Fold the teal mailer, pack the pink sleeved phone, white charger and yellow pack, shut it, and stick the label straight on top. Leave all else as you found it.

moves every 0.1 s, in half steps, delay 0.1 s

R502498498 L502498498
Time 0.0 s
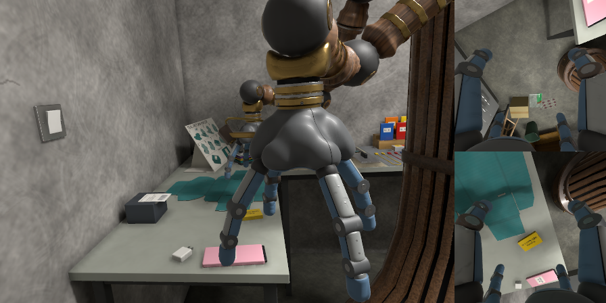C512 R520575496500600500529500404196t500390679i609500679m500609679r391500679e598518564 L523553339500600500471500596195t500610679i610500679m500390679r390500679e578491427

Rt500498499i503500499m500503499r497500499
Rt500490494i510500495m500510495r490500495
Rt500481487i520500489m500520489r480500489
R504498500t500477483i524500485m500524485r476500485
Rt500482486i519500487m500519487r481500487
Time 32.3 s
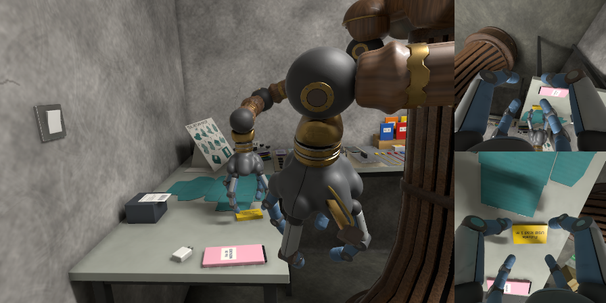C512 R509598478501600500578500438108t500437679i564500679m500564679r436500679e539515577 L531567359504593538437532429070t500545679i545500679m500455679r455500679e627499300

R502536500
R502526500t500505500i495500500m500495500r505500500
R502512502t500505500i495500500m500495500r505500500
Rt500505500i495500500m500495500r505500500
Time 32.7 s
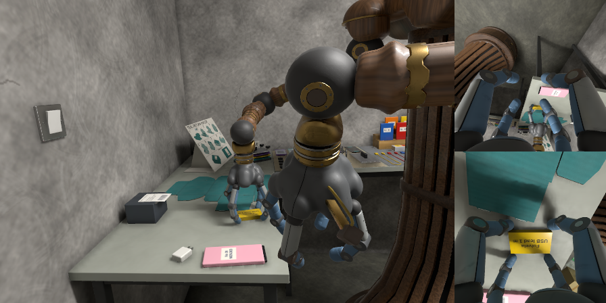C512 R509606478500600500578500438099t500441679i560500679m500559679r441500679e540519576 L531567359504593538437532429070t500545679i545500679m500455679r455500679e627499300

Rt500505500i495500500m500495500
Rt500505500i495500500m500495500r505500500
Rt500505500i495500500m500495500
Rt500505500i495500500m500495500r505500500
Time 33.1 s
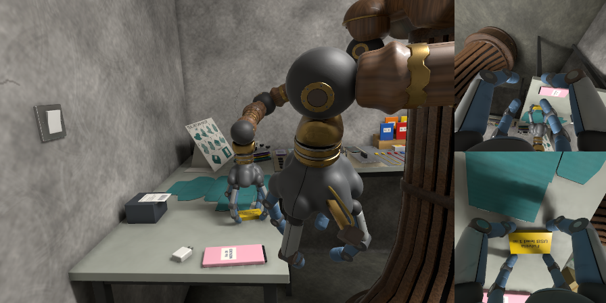C512 R509606478500600500578500438087t500448679i556500679m500554679r444500679e540519576 L531567359504593538437532429070t500545679i545500679m500455679r455500679e627499300

Rt500505500i495500500m500495500r505500500
Rt500501500i495500500m500495500
Ri495500500m500499500r499500500
Rt500503499i497500499m500497499r503500499
Rt500507498i493500498m500493498r508500498
Rt500508498i492500498m501491498r510500498
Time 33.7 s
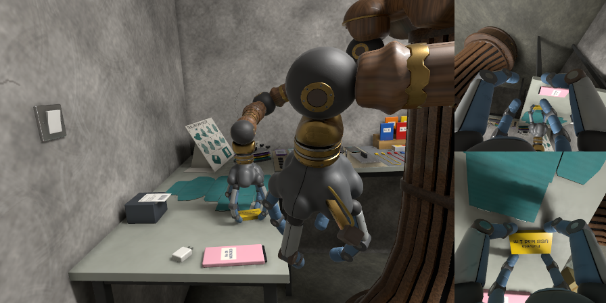C512 R509606478500600500578500438079t500452679i551500678m500550678r448501678e540519576 L531567359504593538437532429070t500545679i545500679m500455679r455500679e627499300

Rr509499498
hold
Ri494502498
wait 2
R502478500
R502454500i494502499r508497498e488474501
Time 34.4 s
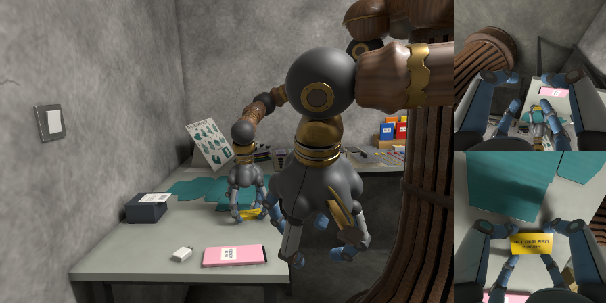C512 R509606478500600500578500438076t500453678i549499678m499549678r449501678e540519577 L531567359504593538437532429070t500545679i545500679m500455679r455500679e627499300

R494446500
R482452493
R451468479
R418484464
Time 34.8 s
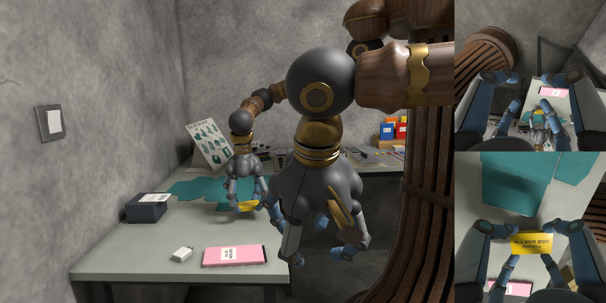C512 R506595477500600500578500438076t500453679i549499678m499549678r449501678e536513574 L531567359504593538437532429070t500545679i545500679m500455679r455500679e627499300

R401494455e457486429
R395498453i494503499m501492498r508496499e457484423
R395498455e461488419
R395496455e466488416
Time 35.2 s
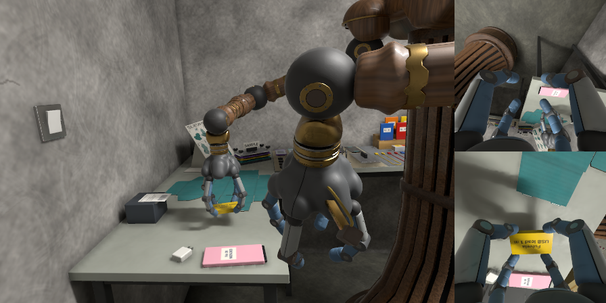C512 R486595468501600500578499438076t500453679i549499678m499549678r449501678e529511562 L531567359504593538437532429070t500545679i545500679m500455679r455500679e627499300

R395498455e468488408
R395498455e471490398
R399502457e477492396
R408508462e483496395
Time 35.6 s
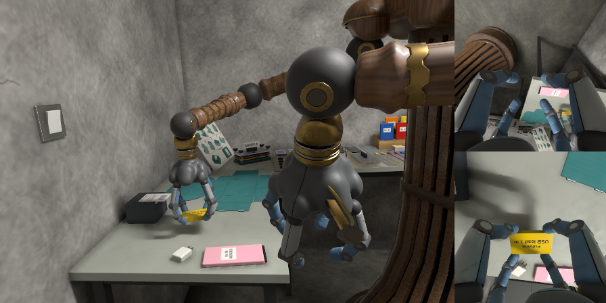C512 R463594458502600500578499438076t500453679i549500678m499549678r449501679e522508542 L531567359504593537437532429070t500545679i545500679m500455679r455500679e627499300

R439522476e493504421
R473534490
R490538499
R500538502i495503498m503492498r509496497
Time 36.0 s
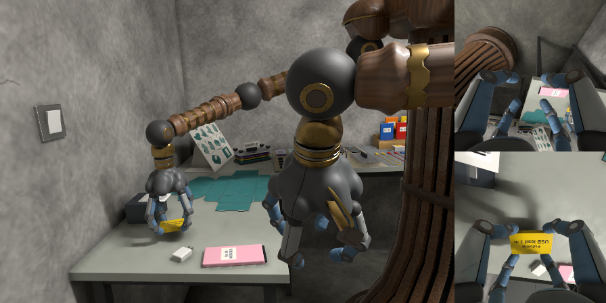C512 R448600451501600500578499438076t500453679i549500678m499549678r449501679e520509525 L531567359504593538437532429070t500545679i545500679m500455679r455500679e627499300

R502532504 L502498502
R502522502
R502510502
hold
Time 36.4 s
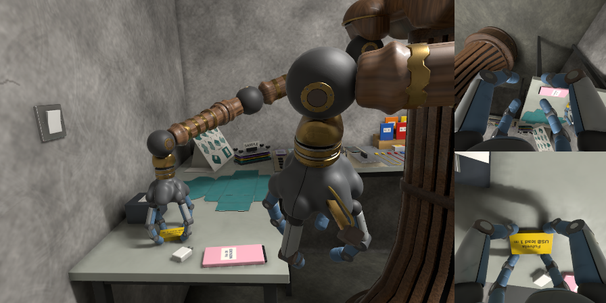C512 R448606451500600500578500438076t500453678i549500678m499549678r449501678e521512524 L531567359504593538437532429070t500545679i545500679m500455679r455500679e628499300

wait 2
Rt500503499i497502499m501496499r504498499
Rt500499500i499500500m500499500r501500500
Ri501500500m500501500r499500500
Rt500498500i502501500m500502500r498500500
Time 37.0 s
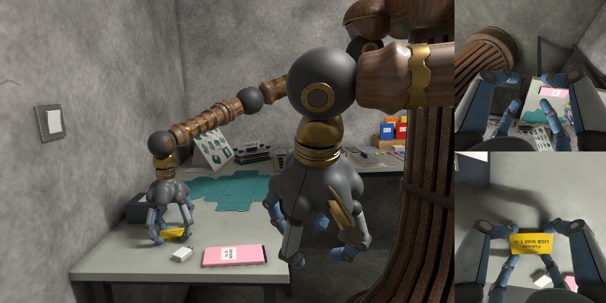C512 R448606451500600500578500438077t500453679i550499678m499549678r449501678e521512524 L531567359504593538437532429070t500545679i545500679m500455679r455500679e627499300

Rt500498500i503501500m500503500r498499500
Rt500497500i503501500m500503500r497499500
Rt500488500i510501500m501510500r490499500
Rt500482500i517501500m501517500r483499500
Rt500482500i517501501m501518501r483499501
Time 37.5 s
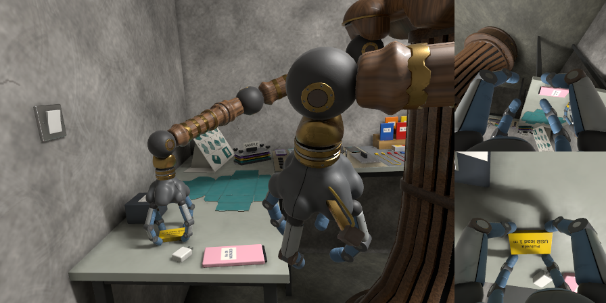C512 R448606451500600500578500438092t500444678i556500678m499555678r442501678e521512524 L531567359504593538437532429070t500545679i545500679m500455679r455500679e627499300

Rt500492500i514501500m501514500r486499500
Rt500501500i509501500m501509500r491499500
Rt500504500i505500500m501504500r495499500
Ri502500501m500501501r498500501
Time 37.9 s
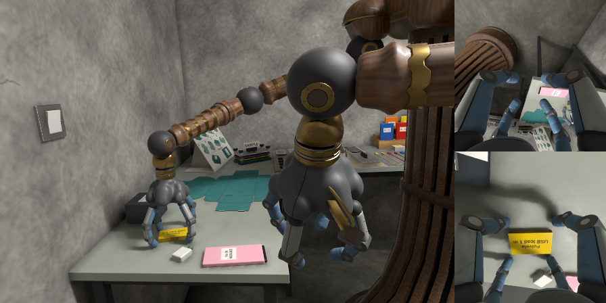C512 R448606451500600500578500438117t500435678i572501678m501571678r427499678e521512524 L531567359504593538437532429070t500545679i545500679m500455679r455500679e627499300

Rt500502500i500500501m500499501r500500501
Ri499500501m500498501r502500501
Ri498500501m500496501r503500501
Ri497500501m500495501r504500501
Ri495500500m500494500r505501500
Ri494500500r506501500
Ri494500500m499495499
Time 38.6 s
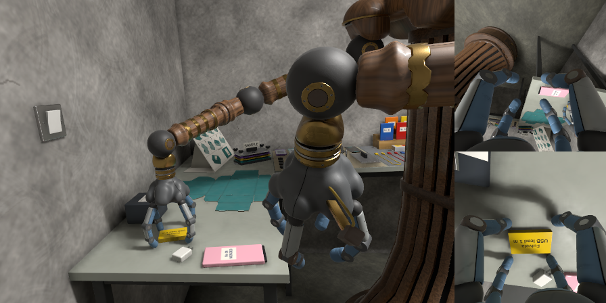C512 R448606451500600500578500438111t500436678i570500679m501567679r430500679e521512524 L531567359504593538437532429070t500545679i545500679m500455679r455500679e627499300

Ri495500500r505500500
Ri495500500r505500500
Rm500501500
Rm500501500r504500500
Ri497499500
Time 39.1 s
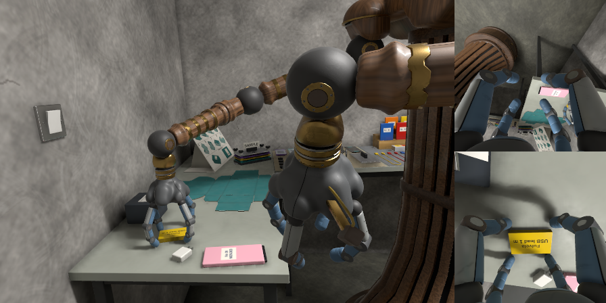C512 R448606451500600500578500438108t500436678i565500679m500564679r434500679e521512524 L531567359504593538437532429070t500545679i545500679m500455679r455500679e627499300

hold
R504498504
R504488504
R502478504i499500500r501500500
R502472502
R502462502 L487500515498498504500t500505500i505500500m500495500r495500500
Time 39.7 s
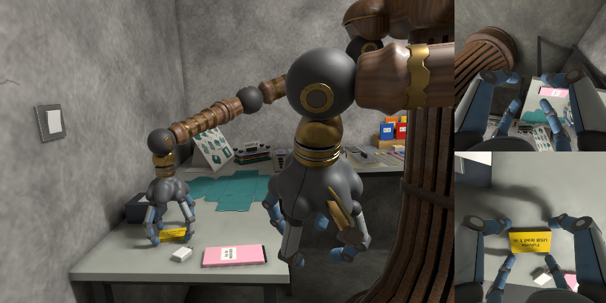C512 R448603452500600500578500438108t500436678i564499679m500564679r436500679e520510525 L531567359504593538437532429070t500545679i545500679m500455679r455500679e628499300

R502442502e492470503 L457504539493494510500
R502430502e491460507 L434506560491490515500
R500430506500498500500 L423506567489488519500
R497438518496498504500t500505500i494501500m500495500r506500500 L421508569489488519500
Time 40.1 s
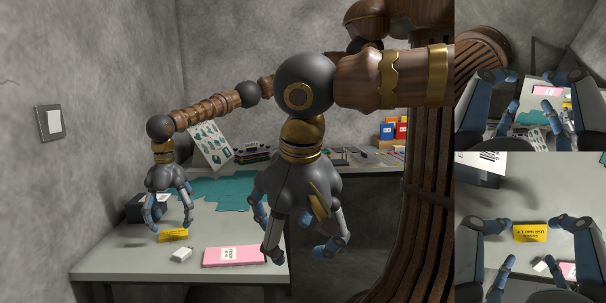C512 R448591452499600500578500438108t500436678i564499679m500564679r436500679e518503529 L520568367495594533438523425079t500549679i550500679m500451679r451500679e618500304

R491446538493498512500t500511500i489501500m500489500r511500500 L421508569491488519500e432500533
R484462565489496519500t500511500i488500500m500488500r512500500 L421508569491488521500
R478478589486494525500t500502500i496500499m500496500r505500499e528506616 L421508569489488521500
R475488603484492531500t500510497i484500495m500485496r516500495e541514629 L421508571489488521500
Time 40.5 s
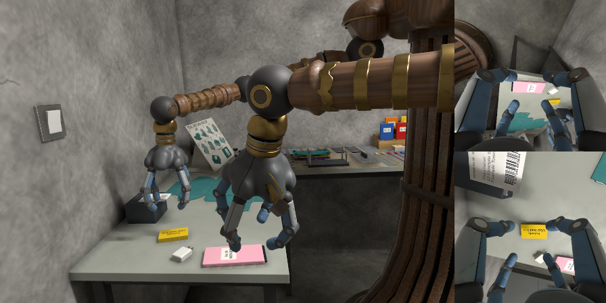C512 R445581459491599495580505440090t500446679i554500679m500555679r445500679e520501542 L504570380481595526442511419079t500550679i550500679m500450679r450500679e607500309

R473490604482492533500t500504500i497500500m500497500r503500500e554522628 L421506571491488521500
R473490602482492533500t500507499i490500498m500490498r510500498 L421508569491488521500
R473488602482492531500t500498502i504500502m500503502r496500502 L421510565489488521500
R473488602482492531500t500498501 L421510565489488521500
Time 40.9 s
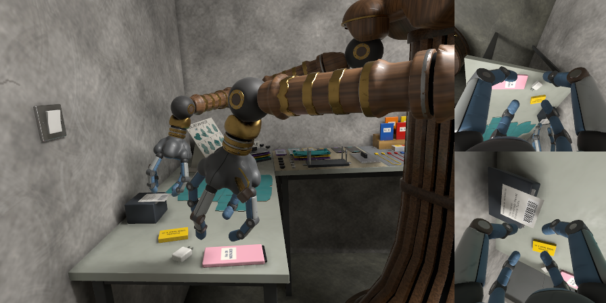C512 R437578484465592480580518444073t500453678i544500677m500545677r455500677e536507577 L483573396464592515450495414080t500550679i550500679m500450679r450500679e588501323

R473490600482492533500e578542585 L421510567491488521500e433510572
R481492577486494527500e560532558 L421510567491488521500e433510578
R492494536493498514500 L421510565491488521500e436510582
L422510563491488521500
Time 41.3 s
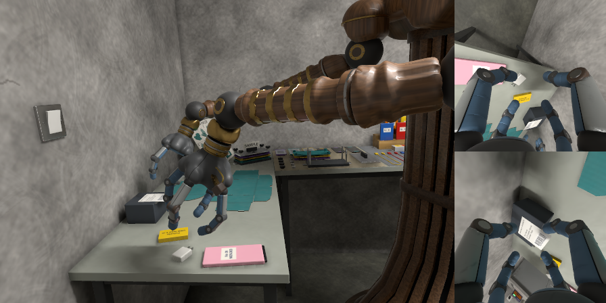C512 R432576503449580468579528445079t500450679i549500679m500549679r451500679e549513591 L465575411451587504459482411080t500550679i550500679m500450679r450500679e574503339

Ri501500500 L422510563491488521500
R502498498 L440508550491490517500
L474500524
hold
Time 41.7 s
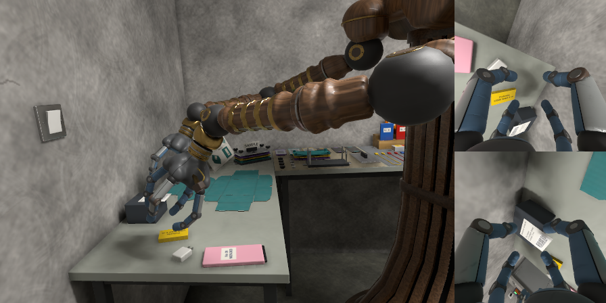C512 R431576503449580468578529445079t500450679i550500679m500549679r451500679e549513591 L449577423441581495469471409080t500550679i550500679m500450679r450500679e565505354

hold
hold
hold
L500500500
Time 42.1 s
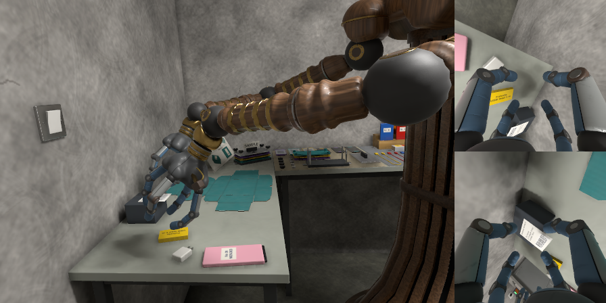C512 R431576503448580468578529445079t500450679i550500679m500549679r451500679e549513591 L450576422440580495469471409080t500550679i550500679m500450679r450500679e566505353

R502498496 L500500498
R502498496 L502500496
hold
hold
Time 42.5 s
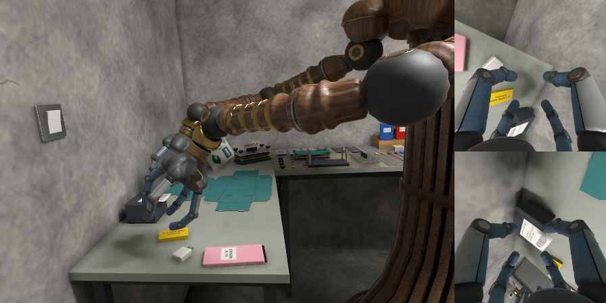C512 R431576502448580468578529445079t500450679i550500679m500549679r451500679e549514591 L449577422440580495469471409080t500550679i550500679m500450679r450500679e566505354

hold
B499500499
B494500491
B484499477
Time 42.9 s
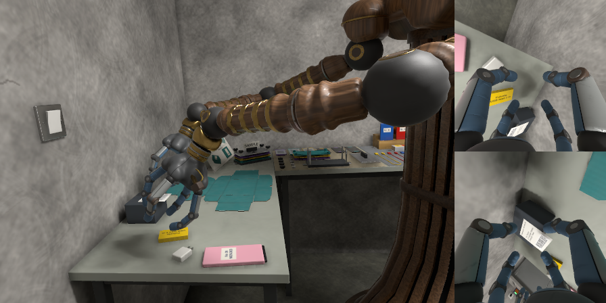C512 R432577505448580469578529444079t500450679i550500679m500549679r451500679e551514593 L449577424440580496468471410080t500550679i550500679m500450679r450500679e566505355

B473499462
B463499449
B456500439
B453500434
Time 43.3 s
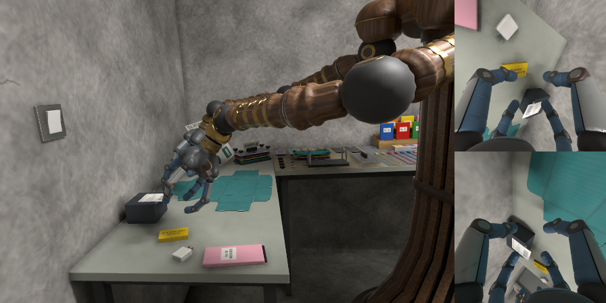C512 R455576544444580477568529433079t500450679i550500679m500549679r451500679e586513613 L460577462440580504455471415080t500550679i550500679m500450679r450500679e564505375

B453500433
B456500437
B461500445
B469500456
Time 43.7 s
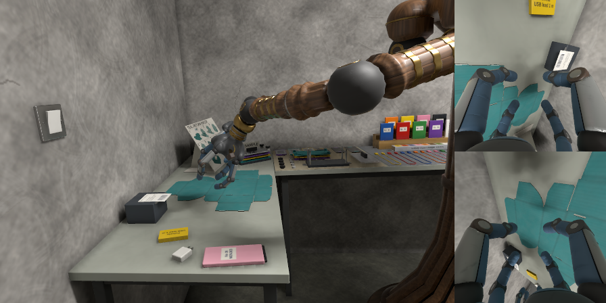C512 R489576583441579486556529422079t500450679i550500679m500549679r451500679e623514627 L479577501442580514441471424080t500550679i550500679m500450679r450500679e566505395

B480500469
B491500485
hold
hold
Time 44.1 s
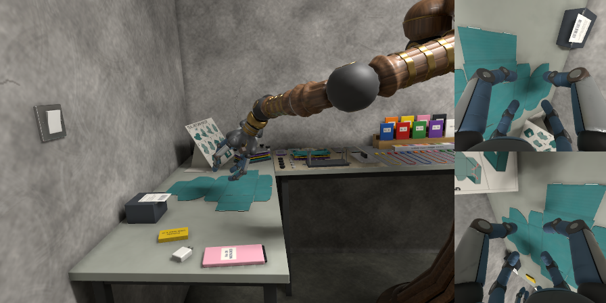C512 R505576598440579491550529418079t500450679i550500679m500549679r451500679e647514632 L489577517443580519436471429080t500550679i550500679m500450679r450500679e569505408

hold
hold
hold
hold
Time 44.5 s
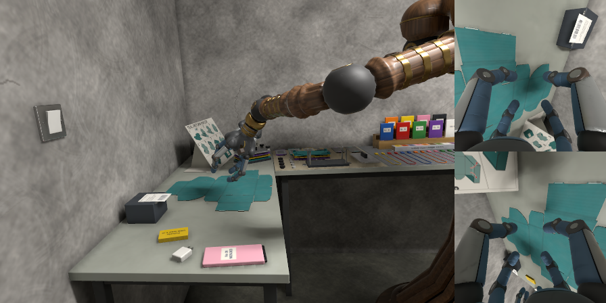C512 R505576598440579491550529418079t500450679i550500679m500549679r451500679e648514633 L489577517443580519436471429080t500550679i550500679m500450679r450500679e569505408

hold
hold
hold
R481522500 L481522500
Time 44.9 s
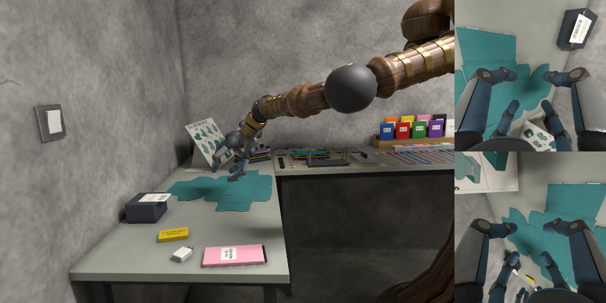C512 R504577598440580491550529418079t500450679i550500679m500549679r451500679e647514633 L489577517443580519436471429080t500550679i550500679m500450679r450500679e569505408

R459546504 L459544504
R449558505 L449556505
R449556505 L447554506503498501500
R451554505 L451554505
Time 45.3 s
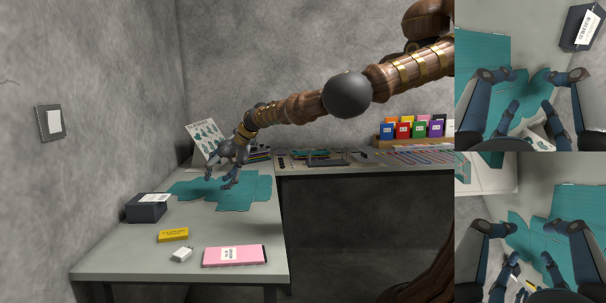C512 R495587599441580491550528418079t500450679i550500679m500549679r451500679e641517628 L480587518443580519436471429080t500550679i550500679m500450679r450500679e570509414

R455550503503500501500 L457550505
R473540501 L473538501
R491530499 L491528499
R499522498e486508486 L501522497e505508521
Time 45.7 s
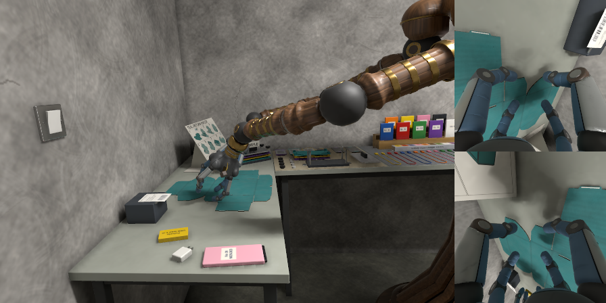C512 R487598600440580491551529419079t500450679i550500679m500549679r451500679e631522620 L471598520443580519436472428080t500550679i550500679m500450679r450500679e572515424

R503520497 L503520497
R502512499500500500500 L501512497
hold
Li503499501
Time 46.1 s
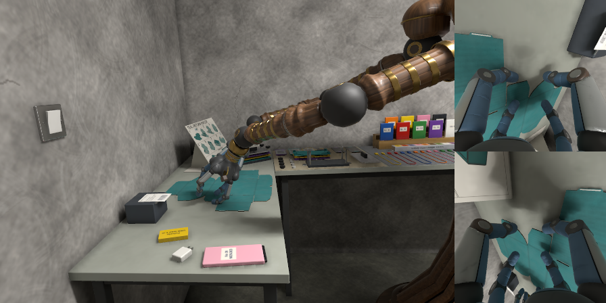C512 R487601600440580491551529419079t500450679i547499678m500549679r451500679e631522619 L472601519443580519436471428080t500550679i547501678m500450679r450500679e572515425

Ri503501502 Li504499501
R502502495i504501502 Li505498501
R504500486 L510502499i506498502
R508500476i505502502 L519500493
R518500462i506503502 L531500480i507498502
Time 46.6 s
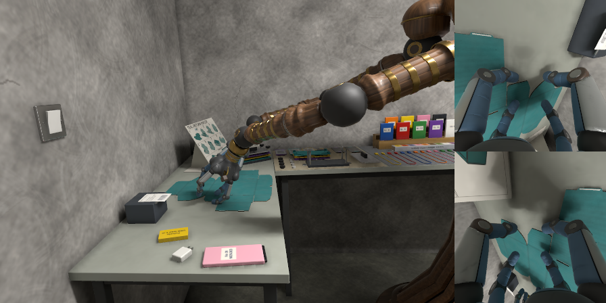C512 R487601599441580491551529419079t500450679i547498678m500549679r451500679e631522619 L473601519443580519436471428080t500549679i547501678m500450679r450500679e572515423

R528500452i506504502 L540500464i507497502
R536500445 L546500452i508497502
R538500440i506506501 L549502447
R537502438i506506501 L549502442i508498502
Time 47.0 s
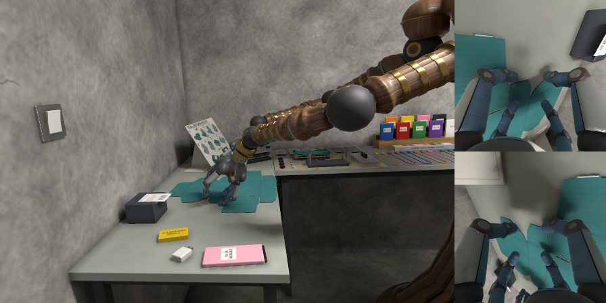C512 R492600591440580492551529419079t500450679i548497679m500549679r451500679e634524620 L480600513442579519437471428080t500549679i548500679m500450679r450500679e572517413

R537504436i505506501 L548502438e509506431
R533502431i505506501 L543502436i508498502
R530502428i505507501e499516490 L539504431i508498501
R527504427 L536504428
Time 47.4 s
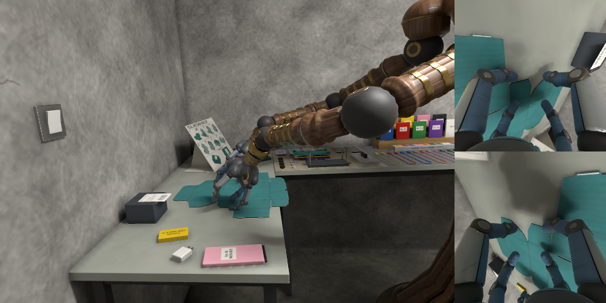C512 R499600578440580492551530419079t500450679i550498679m500549679r451500679e638528620 L490600500442579519437471428080t500549679i548500679m500450679r450500679e575518396

R526504425 L533504427i509499501
R524504424 L531504427
R522504424 L530504428
R518504426i504506500 L523504428i509499502e524496441
